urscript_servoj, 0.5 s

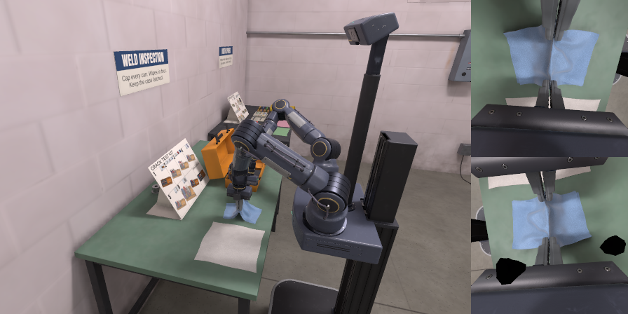R joints 32 56 38 112 -62 33 -39, 425 -110 66, 2 37 -93, 100 -5 0, 2. L joints -10 62 19 99 -52 39 -26, 429 -20 65, -1 -10 -99, -100 6 0, 3. Torso joints 593. Base. Camera 189 1030 804, 22 -89 -40, -97 -25 2
servoj([0.5598, 0.9835, 0.6574, 1.9533, -1.0745, 0.5733, -0.6867]) # right
rq_move(251) # right
servoj([-0.1811, 1.0759, 0.3238, 1.7330, -0.9134, 0.6730, -0.4574]) # left
rq_move(248) # left
set_torso([0.593])
set_base([0.000, 0.000, 0.0000])

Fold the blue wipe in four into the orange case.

servoj([0.5833, 0.8873, 0.7568, 1.9738, -0.9613, 0.6595, -0.7302]) # right
rq_move(248) # right
servoj([-0.1755, 0.9802, 0.3852, 1.7464, -0.8431, 0.7639, -0.4996]) # left
rq_move(247) # left
